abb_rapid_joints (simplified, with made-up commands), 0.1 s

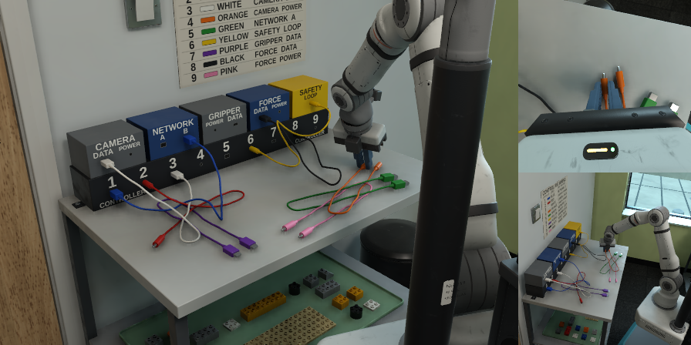R joints 4 22 110 -32 35 70, 603 -110 15, 27 -32 -91, -77 -64 0, 11. Torso joints 287. Camera -541 491 574, 87 -26 -42, -29 -96 -2
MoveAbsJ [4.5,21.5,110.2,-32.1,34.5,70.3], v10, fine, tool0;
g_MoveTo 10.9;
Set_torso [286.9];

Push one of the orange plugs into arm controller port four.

MoveAbsJ [4.5,21.0,109.9,-31.5,35.2,69.5], v30, fine, tool0;
g_MoveTo 0.0;
